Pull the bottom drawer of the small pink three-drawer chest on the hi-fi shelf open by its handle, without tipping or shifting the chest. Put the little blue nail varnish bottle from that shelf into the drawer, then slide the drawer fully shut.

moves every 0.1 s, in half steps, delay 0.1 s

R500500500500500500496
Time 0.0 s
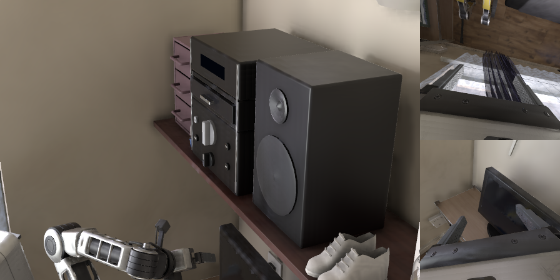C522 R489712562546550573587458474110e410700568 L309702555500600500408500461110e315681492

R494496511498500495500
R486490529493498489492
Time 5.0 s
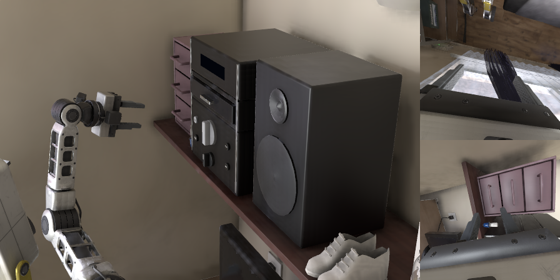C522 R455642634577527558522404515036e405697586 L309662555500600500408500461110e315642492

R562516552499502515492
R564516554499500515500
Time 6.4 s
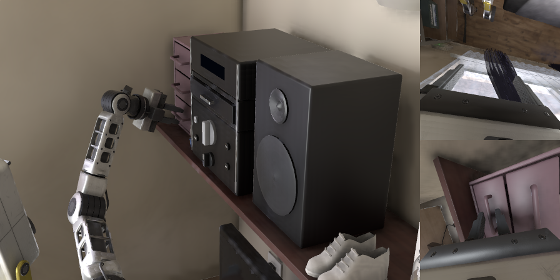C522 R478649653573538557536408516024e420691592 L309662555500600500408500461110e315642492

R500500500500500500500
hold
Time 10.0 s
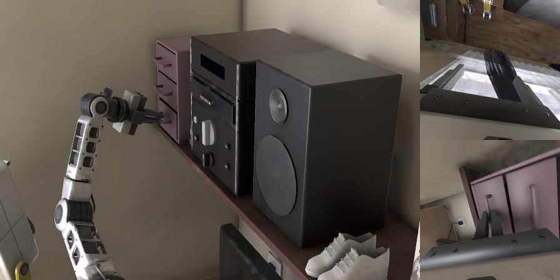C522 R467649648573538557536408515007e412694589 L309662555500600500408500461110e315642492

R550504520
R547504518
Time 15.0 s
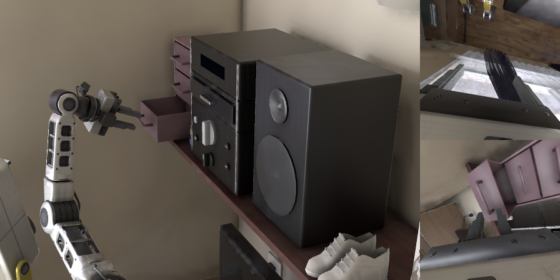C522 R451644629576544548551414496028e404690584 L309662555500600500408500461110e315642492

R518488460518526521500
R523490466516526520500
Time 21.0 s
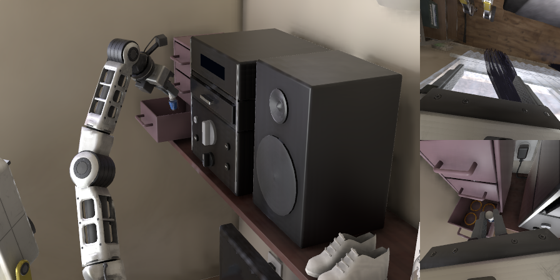C522 R475625632547565560579500438016e431651567 L309662555500600500408500461110e314642492

R480506546501464498500
R487530544495472502500
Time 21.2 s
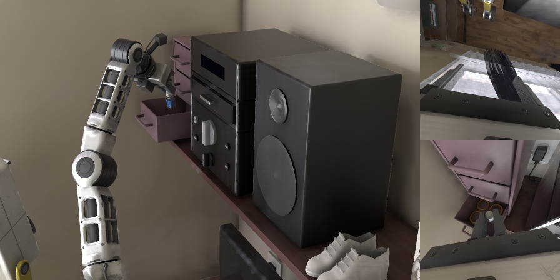C522 R472625638536564568588500453016e433651567 L309662555500600500408500461110e314642492

R496554541487482506500
R503568535483490507500
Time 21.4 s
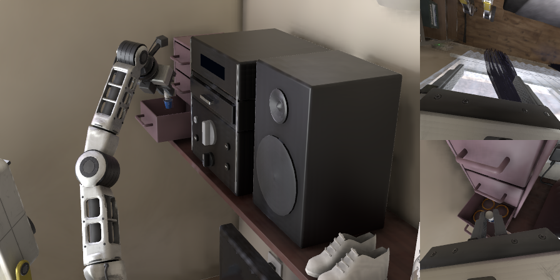C522 R471629641531566568591500458016e434652568 L309662555500600500408500461110e314642492

R506566525482496509500
R505554517485500507500
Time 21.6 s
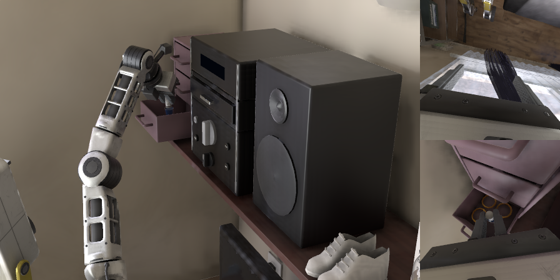C522 R472638646527573563592500461016e435655572 L309662555500600500408500461110e314642492

R505542510490500503500
R502530505
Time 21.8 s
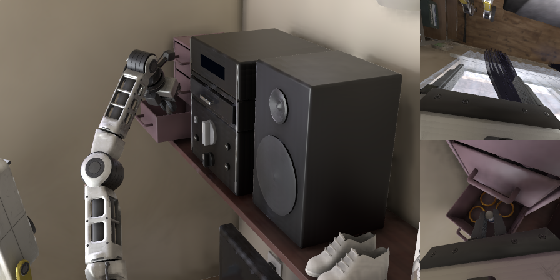C522 R473643647526576560592500461016e435656574 L309662555500600500408500461110e314642492

R499520502
R498512499
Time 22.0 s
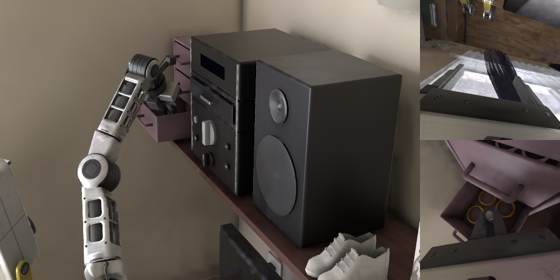C522 R473645647525576560592500461016e432658575 L309662555500600500408500461110e314642492

R501506498499500502513
hold
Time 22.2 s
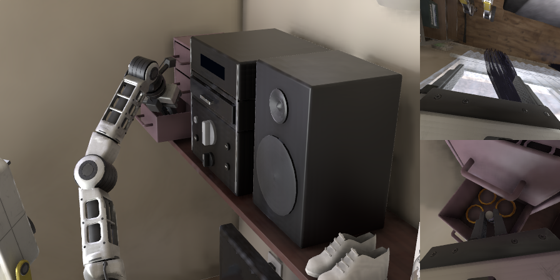C522 R472646647525576560592500461016e431658575 L309662555500600500408500461110e314642492

hold
hold
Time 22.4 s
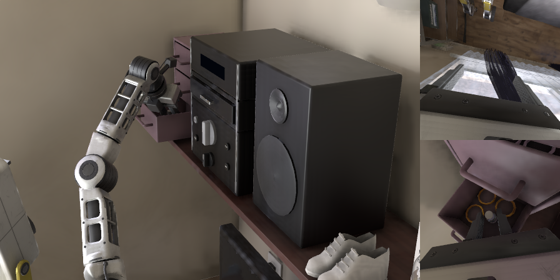C522 R473646647525576560592501461029e431658575 L309662555500600500408500461110e314642492

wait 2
R492482487501502498500
R485466476501506498492
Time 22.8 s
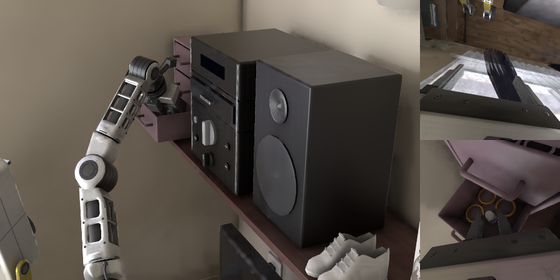C522 R472645646526576560592500461029e431658575 L309662555500600500408500461110e314642492

R475464481506518496500
R470472494509528493491
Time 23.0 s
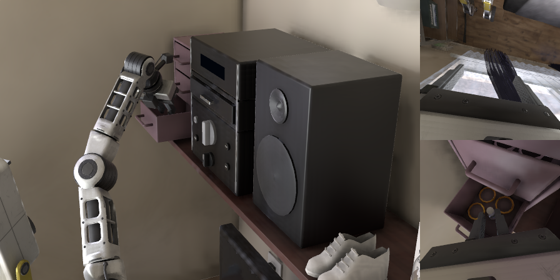C522 R470640643530575559589500455021e430656573 L309662555500600500408500461110e314642492

R467478503510532491500
R469478504512534489495
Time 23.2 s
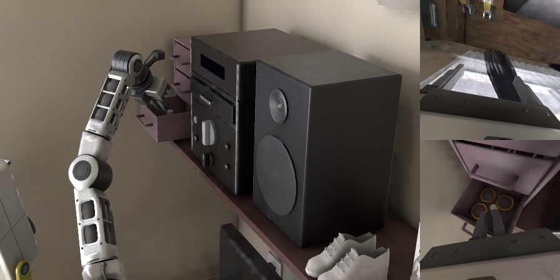C522 R466638644540571558583499445013e427657573 L309662555500600500408500461110e314642492

R470478500512536489500
R466480499512534489494
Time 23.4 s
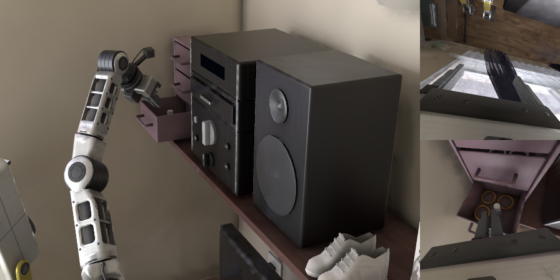C522 R464636644547568556577498437006e426658573 L309662555500600500408500461110e314642492

R463494498512532491500
R461512495509526493500
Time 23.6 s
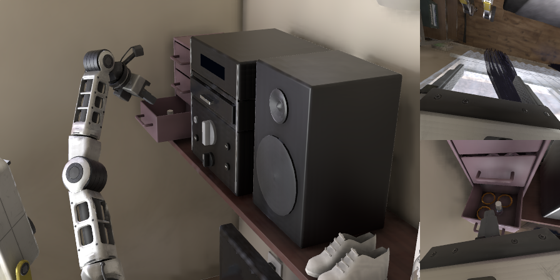C522 R459634643559562551566499425000e423659573 L309662555500600500408500461110e314642492

R465534492506516496500
R474548491
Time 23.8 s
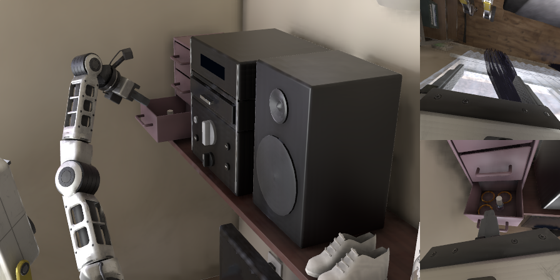C522 R455638643563560549561500421000e416664575 L309662555500600500408500461110e314642492

R493544495
R511530504
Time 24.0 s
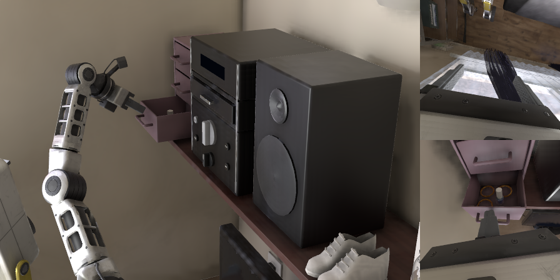C522 R453643642564560549561500421000e409670576 L309662555500600500408500461110e314642492

R523520508
R526514511
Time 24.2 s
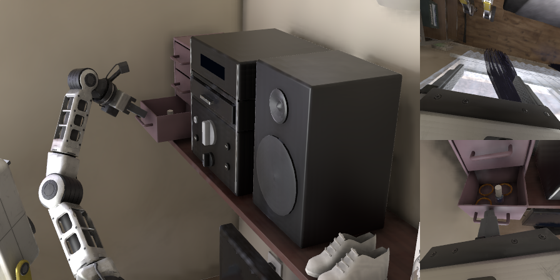C522 R455645643563560549561500421000e409671577 L309662555500600500408500461110e314642492

R528510510
R531510513
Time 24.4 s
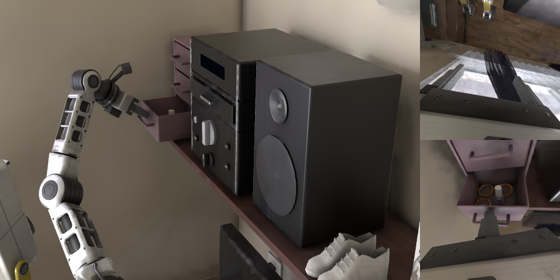C522 R457645644564559549561500421000e409671577 L309662555500600500408500461110e314642492

R526508511
hold
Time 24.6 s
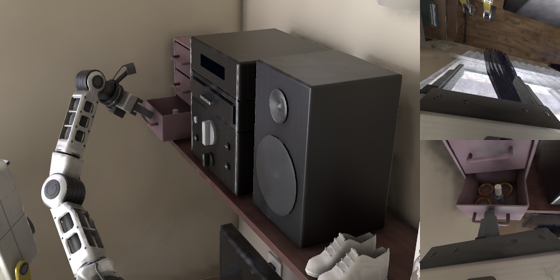C522 R460645645564560549561500421000e411671578 L309662555500600500408500461110e314642492

hold
hold
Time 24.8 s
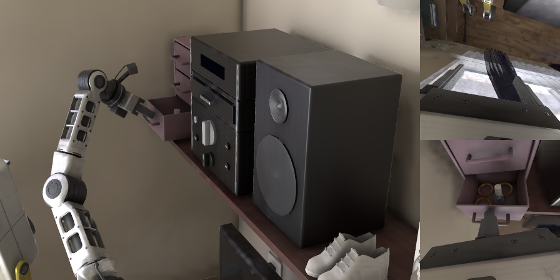C522 R460645645564560549561500421000e411671578 L309662555500600500408500461110e314642492

R518506508
R533506514
R545508518
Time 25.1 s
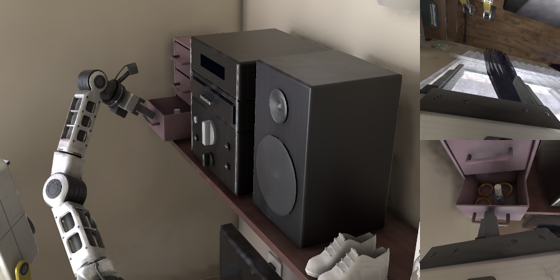C522 R461645645564559549561500421000e412671579 L309662555500600500408500461110e314642492

R550508522
R550508522
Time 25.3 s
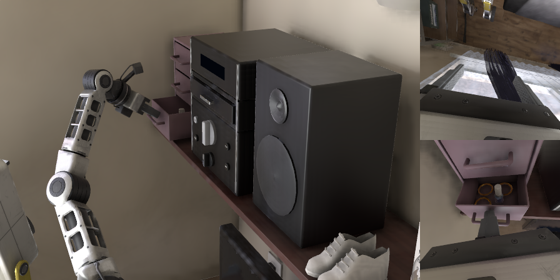C522 R465646647564559549561500421000e415670580 L309662555500600500408500461110e314642492

R550508522
R550508522
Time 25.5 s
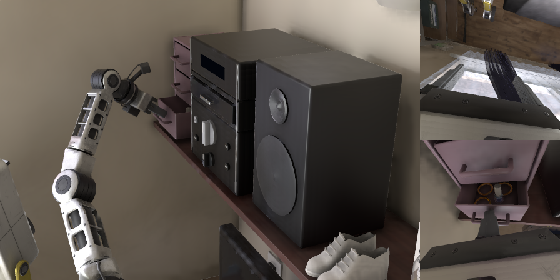C522 R469646648564559549561500421000e417670580 L309662555500600500408500461110e314642492

R548508519
R541510516
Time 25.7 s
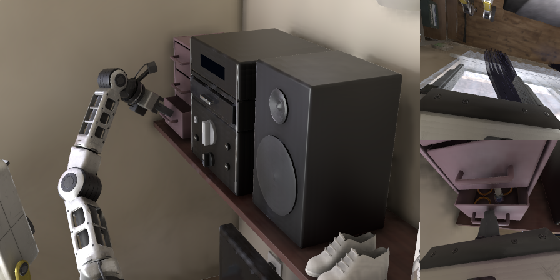C522 R473646650564559549561500421000e421669581 L309662555500600500408500461110e314642492

R533508514
R524506510
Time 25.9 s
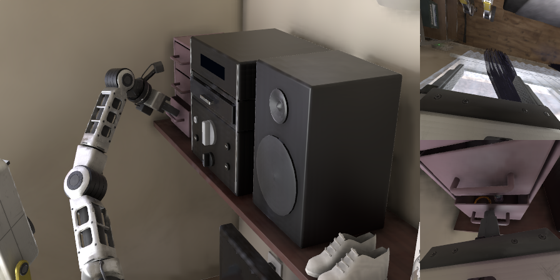C522 R478646652564560549561499421000e425668582 L309662555500600500408500461110e314642492

R518506508
R513506507
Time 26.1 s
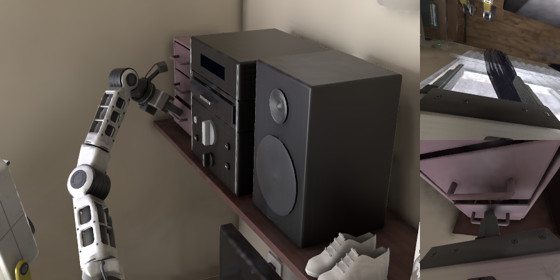C522 R479646653564559549561500421000e426668582 L309662555500600500408500461110e314642492

R511506506
R511506506
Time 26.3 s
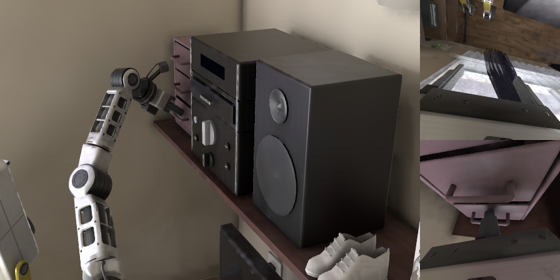C522 R480646653564559549561500421000e426668582 L309662555500600500408500461110e314642492

hold
R509506503
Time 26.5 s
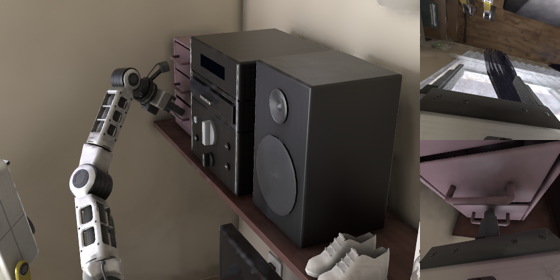C522 R480646653564559549561500421000e427668582 L309662555500600500408500461110e314642492

R509506503
hold
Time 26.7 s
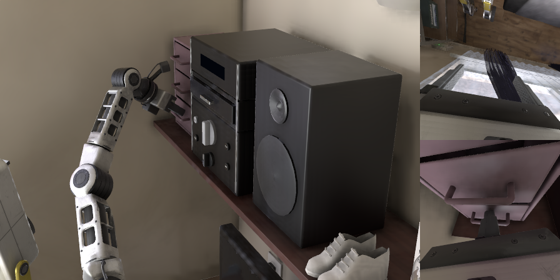C522 R481646653564559549561500421000e427668582 L309662555500600500408500461110e314642492

R509506503
hold
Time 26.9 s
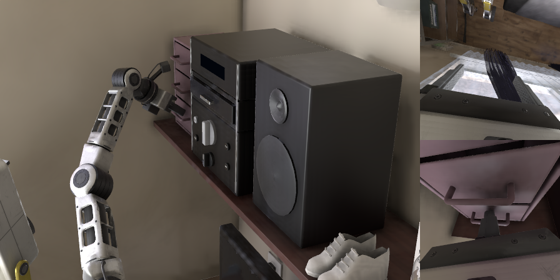C522 R481646653564559549561500421000e427668582 L309662555500600500408500461110e314642492

hold
hold
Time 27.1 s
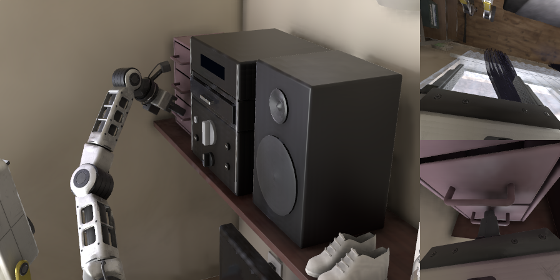C522 R481646653564559549561500421000e427668582 L309662555500600500408500461110e314642492

R494494498
R482482492499500502511
R466474482
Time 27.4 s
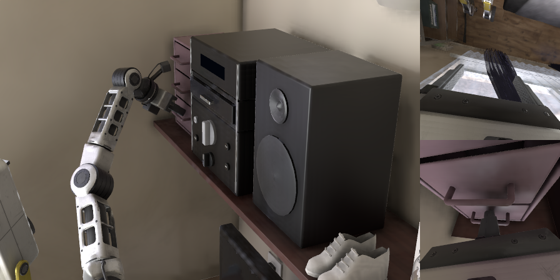C522 R480646653564560549561500421000e428666581 L309662555500600500408500461110e314642492

R451472470500500500528
R441480456
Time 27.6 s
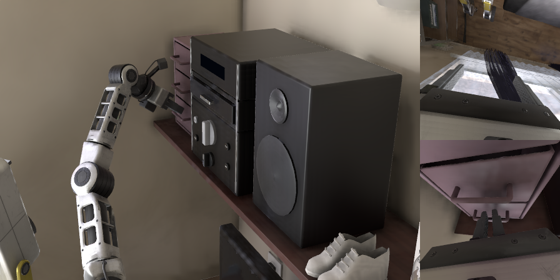C522 R476643651563560549561500421025e425665580 L309662555500600500408500461110e314642492

R436486448500500500522
R438492448
